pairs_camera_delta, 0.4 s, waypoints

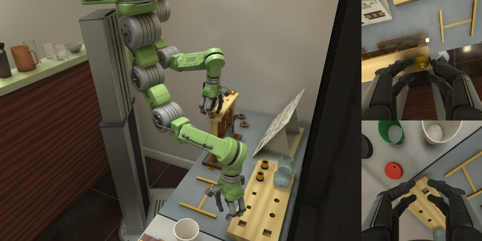R 167 311 921, 6 86 51, -44 -43 79, 24, tips 19 -20 146, 18 20 147, -18 20 146, -18 -20 147. L 140 -40 1232, 1 83 55, -68 41 -60, 34, tips 18 24 147, 18 -25 147, -18 -23 146, -18 23 146. Base. Camera 878, -6 -86 -51

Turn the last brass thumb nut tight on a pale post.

R: position x=+0 y=+0 z=+0 index index_x=+0 index_y=+0 index_z=+0 middle middle_x=+0 middle_y=+0 middle_z=+0 ring ring_x=+0 ring_y=+0 ring_z=+0 | L: position x=-5 y=+6 z=-14 rotation rx=-3.4 ry=-44.2 rz=-26.3 grip=-1 thumb thumb_x=+0 thumb_y=+0 thumb_z=+0 index index_x=+0 index_y=+0 index_z=+0 middle middle_x=+0 middle_y=-1 middle_z=+1 ring ring_x=+0 ring_y=+1 ring_z=+1 | base forward=+0 left=+0 turn_left=+0.0
